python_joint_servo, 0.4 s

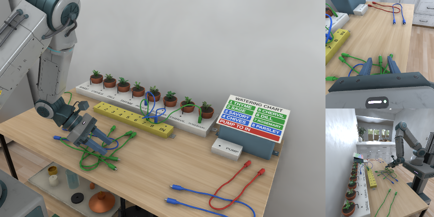R joints 18 43 34 139 -101 71 -9, 439 -86 59, 30 -71 -64, -92 -39 0, 45. Torso joints 427. Base. Camera -76 -588 625, 75 42 -51, 51 -86 4
arm.servo_j([0.320, 0.752, 0.595, 2.430, -1.766, 1.246, -0.156])
arm.gripper.move(0.045)
torso.move(0.427)
base.move(0.000, 0.000, 0.000)

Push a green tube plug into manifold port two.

arm.servo_j([0.331, 0.767, 0.584, 2.425, -1.793, 1.233, -0.148])
arm.gripper.move(0.039)
